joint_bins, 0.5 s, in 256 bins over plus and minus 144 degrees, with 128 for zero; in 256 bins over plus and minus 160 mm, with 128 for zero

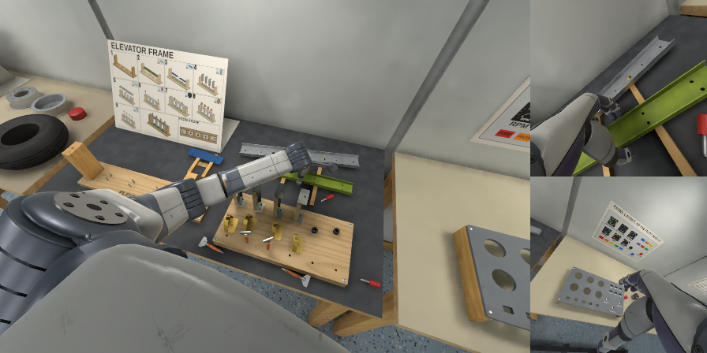R joints 118 89 -68 107 -86 103 -161, 392 -470 556, 0 0 -100, 100 0 0, 96, tips 15 -12 123, 21 106 124, 4 106 125, -13 107 122, -28 104 102. L joints 31 27 -41 81 10 -66 52, 627 227 30, 0 0 -100, -96 -27 0, 58, tips 15 -10 124, 24 -83 125, 6 -83 125, -10 -40 66, -22 -39 60. Torso joints 854. Base. Camera 112 42 698, 51 34 -79, 56 -83 0

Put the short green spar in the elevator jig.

128 128 128 128 128 128 128 255 128 128 128 128 128 128 128 128 128 128 128 128 128 128 128 128 128 128 128 128 128 128 121 128 123 128 128 134 128 127 134 128 128 128 128 128 128 128 128 128 128 128
